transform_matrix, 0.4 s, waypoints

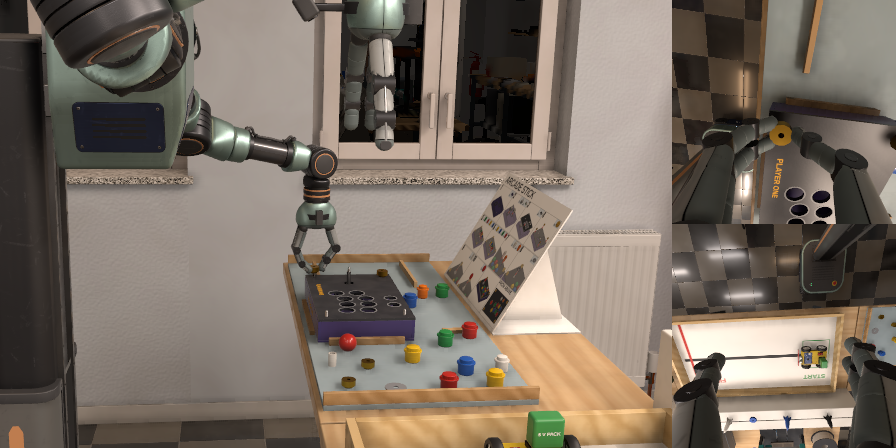R 330 -399 534, 0 0 -100, 0 100 0, 126, tips 0 -75 146, 12 74 147, -12 74 147. L 379 623 89, 0 0 -100, 100 8 0, 14, tips 0 15 145, 12 -15 146, -12 -16 146. Base. Camera 180 -1311 649, 12 96 -23, 99 -12 2
right matrix: -1.000 0.000 -0.002 0.330 0.000 1.000 -0.001 -0.399 0.002 -0.001 -1.000 0.534; gripper: 0.126; thumb: 0.000 -0.075 0.146; index: 0.012 0.074 0.147; middle: -0.012 0.074 0.147
left matrix: -0.079 0.997 -0.003 0.379 0.997 0.079 -0.003 0.623 -0.002 -0.003 -1.000 0.089; gripper: 0.014; thumb: 0.000 0.015 0.145; index: 0.012 -0.015 0.146; middle: -0.012 -0.016 0.146
base: 0.000 0.000 0.000

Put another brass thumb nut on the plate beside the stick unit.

right matrix: -1.000 0.000 -0.003 0.330 0.000 1.000 -0.001 -0.398 0.003 -0.001 -1.000 0.534
left matrix: -0.078 0.997 -0.002 0.379 0.997 0.078 -0.002 0.623 -0.001 -0.003 -1.000 0.086; gripper: 0.000; thumb: 0.000 0.000 0.139; index: 0.012 -0.003 0.141; middle: -0.012 -0.004 0.142
